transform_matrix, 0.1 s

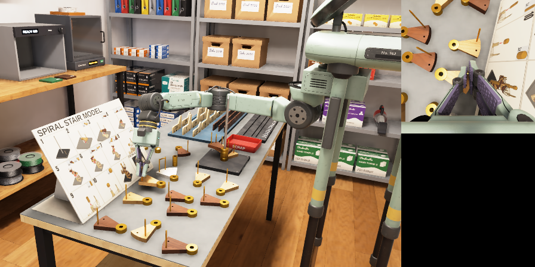R 644 446 67, -18 46 -87, 93 36 0, 3. Base. Camera -26 1309 604, 44 -83 -34, -88 -48 4
matrix: -0.314 0.933 -0.177 0.644 0.809 0.361 0.463 0.446 0.496 0.002 -0.868 0.067; gripper: 0.003
base: 0.000 0.000 0.000

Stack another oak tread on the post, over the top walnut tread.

matrix: -0.307 0.936 -0.174 0.634 0.812 0.353 0.465 0.418 0.496 0.002 -0.868 0.099; gripper: 0.000
